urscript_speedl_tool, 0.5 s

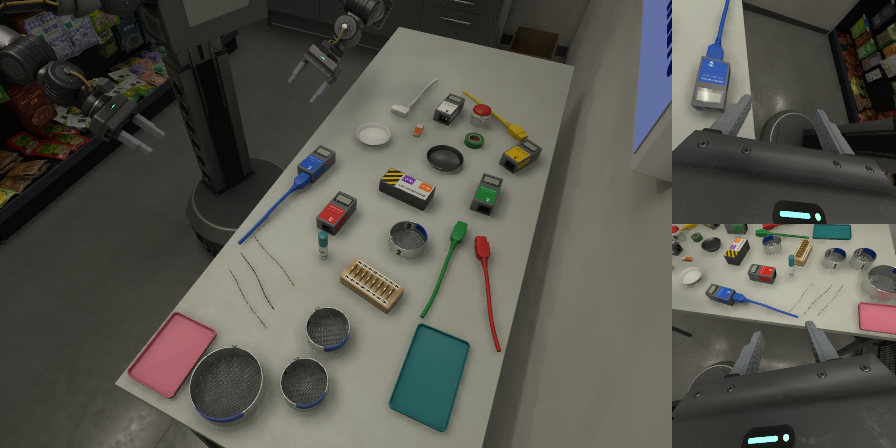R -430 663 784, 76 62 -18, -13 -12 -98, 58. L -99 751 1126, -63 65 -41, -69 -25 68, 86. Base. Camera 944, 0 78 63, 100 0 0

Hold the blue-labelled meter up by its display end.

speedl(in_tool([0.038, -0.009, 0.049, 0.18, -0.05, -0.16]), a=5) # right
rq_move(121) # right
speedl(in_tool([-0.003, -0.041, 0.019, 0.10, -0.23, -0.02]), a=5) # left
rq_move(56) # left
set_base([0.000, 0.000, 0.000])
